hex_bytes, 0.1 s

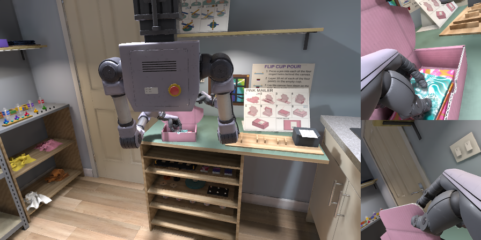R 56 390 1396, -96 26 10, -1 -40 92, 0, tips 15 35 124, 21 52 126, 5 44 74, -11 40 66, -27 38 59. L -43 576 1315, 29 95 -11, -79 17 -58, 8, tips 15 -30 124, 22 -63 125, 5 -44 74, -11 -41 66, -27 -37 59. Base. Camera 1448, -1 36 93, 100 4 0

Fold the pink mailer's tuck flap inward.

8057DC8017D07DF723FFF80682F7ED7FA7D27E6800800800800800800800800800800800800800800800CD1800800800800800800800800800800800800800800800800800800
